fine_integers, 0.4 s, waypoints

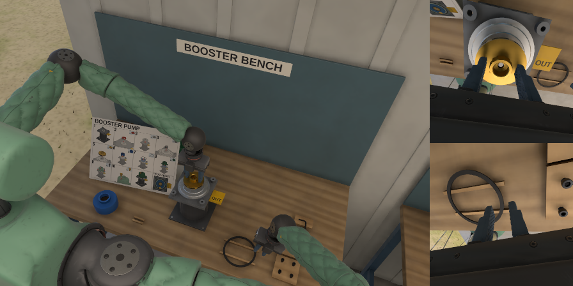R 516 -504 805, 0 26 -97, 0 -97 -26, 24. L 636 -177 971, 0 0 -100, -5 -100 0, 47. Base. Camera -151 -510 1997, 68 22 -70, 34 -94 4
51559,-50397,80542,-28824,62,-27,2442,63575,-17689,97149,-31400,727,15,4659,0,0,0

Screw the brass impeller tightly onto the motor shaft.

51560,-50397,80509,-28826,62,-23,2442,63493,-17727,97152,-28631,-12859,54,4659,2,0,2
